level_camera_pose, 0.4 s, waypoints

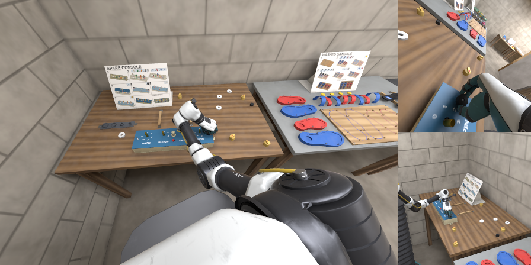R 57 632 490, 0 100 0, 100 0 3, 21, tips 13 28 124, 23 65 126, 6 64 125, -10 43 56, -22 42 51. Base. Head -25 52. Camera 704, 0 79 61, 100 0 0
R514658372500600500600500503021t500500500i500500500m500500500r500500500l500500500 B500500500 E500500

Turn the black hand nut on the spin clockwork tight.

R514658372500600500600500502006t506519494i499490497m500492497l501500500 E501500
